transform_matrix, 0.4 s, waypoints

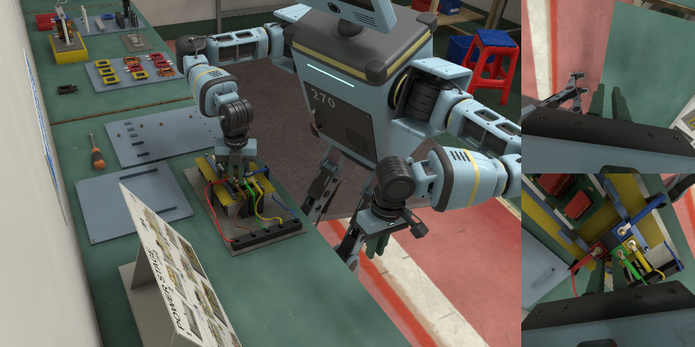R 443 -57 99, 0 0 -100, -75 66 0, 14. L 400 393 144, 1 0 -100, 96 -28 1, 15. Base. Camera 1088 751 911, -53 -59 -61, -76 65 3
right matrix: -0.657 -0.754 0.002 0.443 -0.754 0.657 0.003 -0.057 -0.003 0.000 -1.000 0.099; gripper: 0.014
left matrix: 0.284 0.959 0.007 0.400 0.959 -0.284 -0.002 0.393 0.000 0.007 -1.000 0.144; gripper: 0.015
base: 0.000 0.000 0.000

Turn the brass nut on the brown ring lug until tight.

right matrix: -0.998 0.056 0.004 0.443 0.056 0.998 0.000 -0.057 -0.004 0.001 -1.000 0.099; gripper: 0.000
left matrix: 0.283 0.959 0.002 0.400 0.959 -0.283 -0.009 0.393 -0.008 0.004 -1.000 0.144
